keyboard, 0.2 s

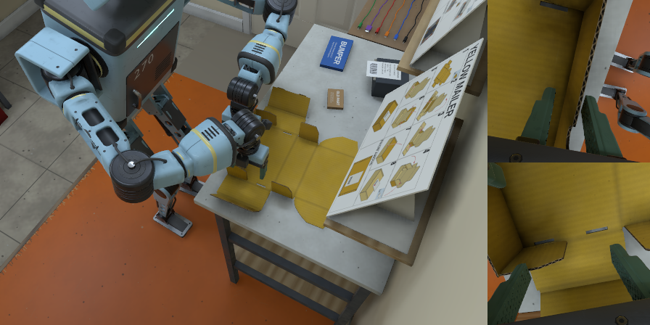R -34 1049 647, -3 100 1, 90 3 -44, 85. L -58 1086 768, -8 98 -15, -90 -1 43, 30. Base. Camera 1951, -4 84 54, 100 4 0

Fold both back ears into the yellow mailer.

L> d1 f3 x4
